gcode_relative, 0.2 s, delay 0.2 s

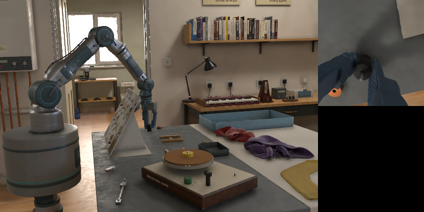R 546 270 27, 1 0 -100, -87 49 -1, 24. Base. Camera 310 -1601 460, 16 97 -16, 99 -17 -3

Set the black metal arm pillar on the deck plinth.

G91 G1 X-0.6 Y-0.6 Z10.4 A0.0 B0.0 C0.0 S0.0
